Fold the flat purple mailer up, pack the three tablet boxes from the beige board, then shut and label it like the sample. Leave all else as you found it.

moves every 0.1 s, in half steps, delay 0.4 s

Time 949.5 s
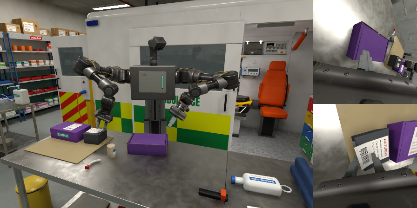C515 R410622543467594508409466522025e390516548 L525611525445575463418443506000e623538543

R512510498
hold
hold
hold
hold
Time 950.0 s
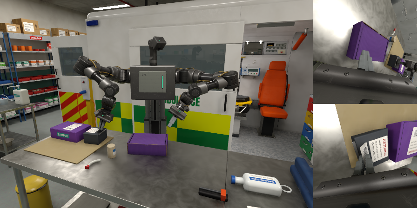C515 R409622543465593508409464522006e392516547 L525611525445575462418443506000e623538543

R512502498
R509492498
R507480499
R507470499
R504458499
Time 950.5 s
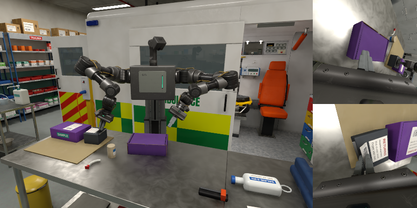C515 R410622543464593509410463522006e392516547 L525611525445575462418443506000e623539543

R493448504
R480440507
R474432506e473444543
R472420507e474438550
R485414504500504500500e487436547 L497500500
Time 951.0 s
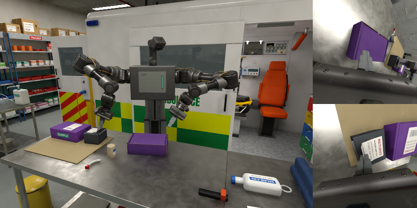C515 R409617543466594508409465522000e390512550 L525611525445575462418443506000e623538544

R537440495503524503500e534458503
R596472480505544503500e587482454 L503500500
R633496470509558505500e624498428
R642500465508562506500e632498437 L505502496
R642500468507562505500e623508447
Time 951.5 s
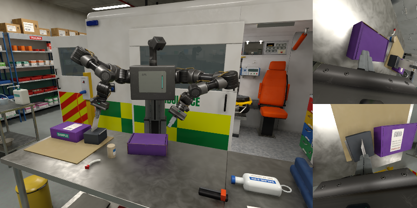C515 R404598545467594508409466524000e385496561 L524611525445575463418443506000e623538543

R639500473505560503500e606522456
R634498474505560503500e595532460
R633500472505562503500e598530468
R639500467507562505500e600526476
R639500467508560504500e596534480
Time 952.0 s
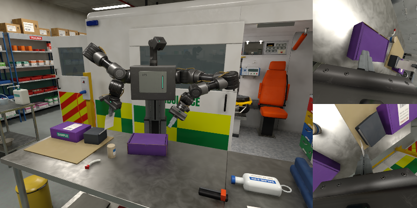C515 R432596538471592527428461558000e409496548 L525611524445575463418443506000e623538543

R642500468507562502500e594542482
R641498469505562503500e592540489
R638500469505562503500e591540494
R631498469505558503500
R587500477504540502500
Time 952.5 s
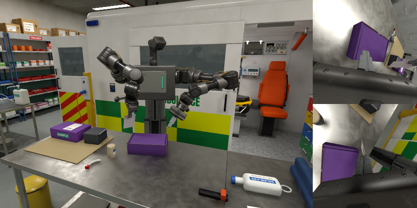C515 R466595531486589543467455583000e434503541 L525611525445575462418443506000e623538543

R535500489
hold
hold
R496500501
hold
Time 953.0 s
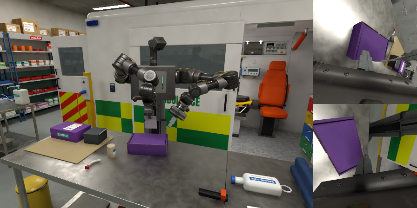C515 R498595524506586550510449586000e455513540 L525611525445575462418443506000e623538544

hold
R504500499
hold
hold
hold
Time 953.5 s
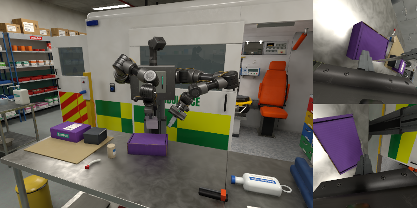C515 R497595524506586550510450586000e455513540 L525611525445575462418443506000e623538544

hold
hold
R502526490 L499512498500506500500
R504552483 L497520497500510500500
R506560485 L499520496
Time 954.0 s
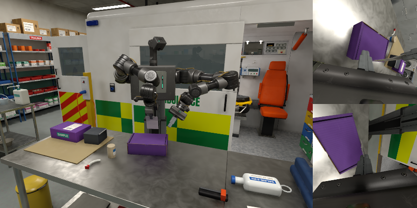C515 R498595524506586550510450586000e455513540 L525611525445575462418443506000e623538544

R504544489 L496510495500504500500
R499532490496500501500 L476510502
R496528483490500501500 L450514508
R493534472486500502500 L427518512
R492542462486502502500 L412520510
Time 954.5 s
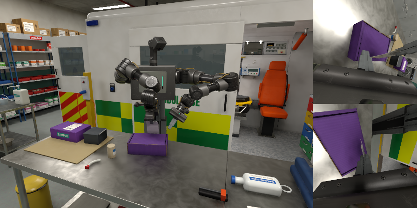C515 R499604521506586550510449586000e458519539 L525614524444575465418443510000e624541544

R495550463483500501500 L407524510e395518442
R498552470481500503500 L410530510e392516449
R499548480481500503500 L427534509e414524465
R498542488483500501500 L448534509
R499526496 L471532506
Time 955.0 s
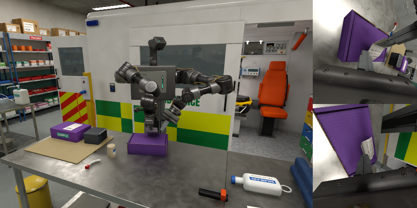C515 R498612516505590543511457590000e459525538 L510618526444575466418443510000e611545536

L487526503
R502504499498500501500 L497516500
hold
hold
R499502498
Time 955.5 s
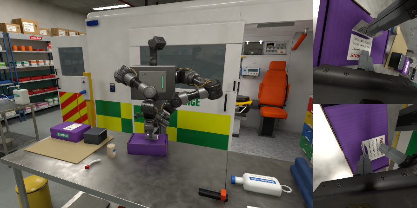C515 R497621512504595531511468594000e457530536 L496625528444575465418443510000e593551528

hold
hold
hold
hold
hold
hold
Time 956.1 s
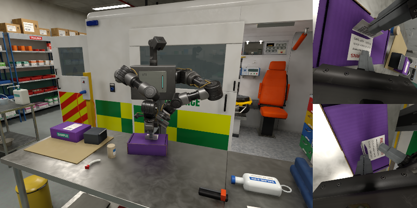C515 R497621512504595531511469594000e457530536 L496626528443574465419443510000e593553528

hold
R499502498500500500518
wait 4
R498504491492500496500
R496512480480502488500
R492512460470504476500
R490500441465504464512
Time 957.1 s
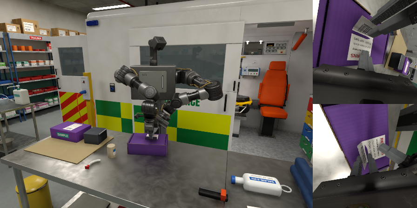C515 R497622512504595531511469594018e457530536 L496626528443574465419443510000e593553528

R475476442463506455500 L500502500
R455452462465508451525 L499490498
R428434495473508465500 L496484480
R410428526487504487514e366452536 L492482450
R404430544496500508500e411432537 L495494444500500500500
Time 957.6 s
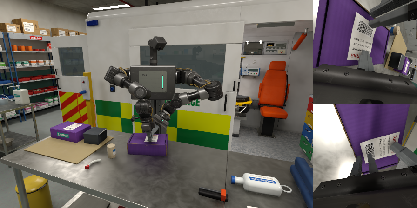C515 R496622502524597508509490599029e433530534 L496625528443574465419443510000e593552528

R402436548502500514513e431430539 L501506460
R401436546504500517500 L503520482
R397436545504500517500 L501522494
R416450536503500513500 L497518500
R453474521 L498512501
